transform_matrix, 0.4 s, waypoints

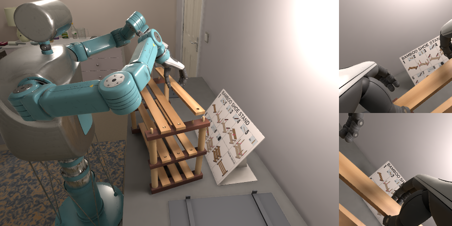R 547 -73 394, 0 -1 -100, 99 15 0, 31, tips 15 24 124, 21 70 126, 4 71 125. L 520 99 429, 2 -17 -99, -99 -15 0, 46, tips 15 -16 125, 21 -77 126, 4 -78 125. Base. Camera 365 -839 767, 17 82 -55, 98 -20 0
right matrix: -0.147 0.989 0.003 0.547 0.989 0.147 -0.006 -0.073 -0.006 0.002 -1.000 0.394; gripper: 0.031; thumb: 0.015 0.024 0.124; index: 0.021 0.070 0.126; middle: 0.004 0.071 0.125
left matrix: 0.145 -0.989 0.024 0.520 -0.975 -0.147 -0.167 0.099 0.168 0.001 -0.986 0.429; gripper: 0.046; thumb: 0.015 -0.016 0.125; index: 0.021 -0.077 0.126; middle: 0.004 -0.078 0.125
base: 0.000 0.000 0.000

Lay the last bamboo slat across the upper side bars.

right matrix: -0.147 0.989 0.002 0.547 0.989 0.147 -0.004 -0.075 -0.005 0.001 -1.000 0.394; gripper: 0.017; thumb: 0.018 0.051 0.116; index: 0.020 0.051 0.120; middle: 0.004 0.061 0.122
left matrix: 0.145 -0.989 0.023 0.521 -0.975 -0.147 -0.165 0.097 0.166 0.002 -0.986 0.429
base: -0.007 0.016 -0.005
